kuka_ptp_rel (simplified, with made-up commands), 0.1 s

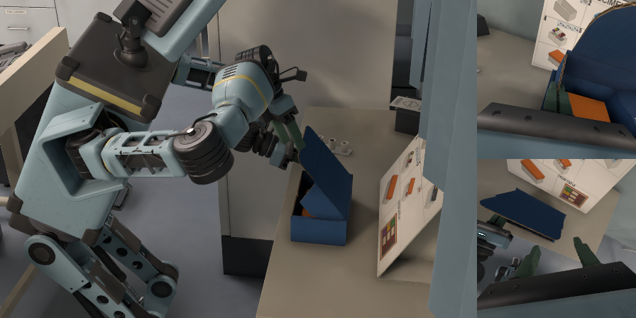R joints 137 34 -84 111 87 -98 43, 505 -133 272, 40 -6 -92, 50 -82 27, 65. L joints 97 23 -90 117 1 -91 91, 563 34 110, 92 -6 -38, -4 -100 4, 2. Torso joints 394. Base. Camera 545 -1572 1085, -10 85 -51, 99 9 -4

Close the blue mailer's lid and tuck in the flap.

R: PTP_REL {A1 -0.66, A2 -3.63, A3 0.45, A4 -7.28, A5 1.75, A6 -0.54, A7 -10.22}
L: PTP_REL {A1 0.01, A2 -0.04, A3 0.00, A4 0.00, A5 0.00, A6 -0.05, A7 -0.01}
L: GRIP(4.0)
